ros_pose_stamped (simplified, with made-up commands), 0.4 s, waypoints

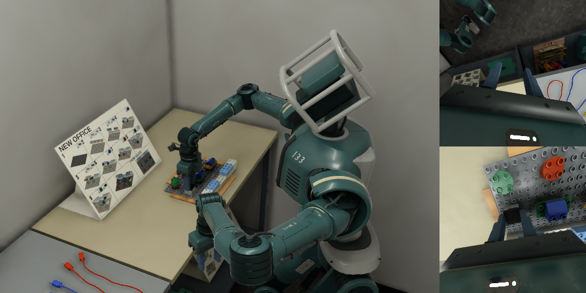R 445 -300 42, 0 -1 -100, -42 -91 1, 31. L 365 162 107, 0 0 -100, 81 58 0, 46. Base. Camera 350 1147 1103, -1 -85 -52, -100 1 1
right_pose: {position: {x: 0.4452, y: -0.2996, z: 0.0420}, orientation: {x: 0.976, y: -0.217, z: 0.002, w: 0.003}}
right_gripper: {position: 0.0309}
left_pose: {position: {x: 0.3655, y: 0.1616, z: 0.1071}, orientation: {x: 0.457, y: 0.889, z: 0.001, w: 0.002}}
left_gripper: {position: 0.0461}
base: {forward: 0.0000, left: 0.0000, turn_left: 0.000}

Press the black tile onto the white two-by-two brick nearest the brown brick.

right_pose: {position: {x: 0.4444, y: -0.3000, z: 0.0326}, orientation: {x: 0.976, y: -0.217, z: 0.000, w: 0.004}}
right_gripper: {position: 0.0002}
left_pose: {position: {x: 0.3657, y: 0.1615, z: 0.1071}, orientation: {x: 0.457, y: 0.889, z: 0.001, w: 0.002}}
base: {forward: 0.0000, left: -0.0001, turn_left: 0.000}
